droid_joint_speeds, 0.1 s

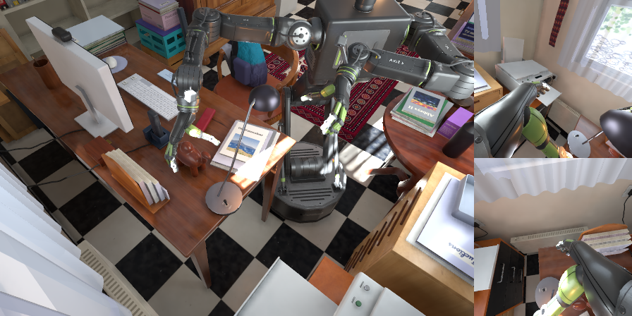R joints 26 100 -27 89 91 -57 82, 457 -585 283, 42 47 -78, 33 -88 -35, 96, tips 15 -25 116, 21 118 116, 3 119 117, -13 120 114, -28 113 96. L joints 94 -3 -86 113 29 -82 147, 383 -239 361, 18 -80 -57, -98 -16 -9, 96, tips 15 25 116, 21 -118 116, 4 -119 118, -13 -120 114, -29 -116 93. Torso joints 422. Camera 969 -510 935, -61 5 -79, 8 100 0

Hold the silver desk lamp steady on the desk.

[-0.10, -0.69, 0.05, -0.36, -0.34, 0.22, -1.32, 0.00, 0.000, 0.000, 0.000, 0.000, 0.000, 0.000, 0.000, 0.000, 0.000, 0.000, 0.000, 0.000, 0.000, 0.000, 0.000, -0.12, -0.09, 0.01, -0.22, -0.27, 1.07, 0.29, 0.00, 0.000, 0.000, 0.000, 0.000, 0.000, 0.000, 0.000, 0.000, 0.000, 0.000, 0.000, 0.000, 0.000, 0.000, 0.000, 0.014]
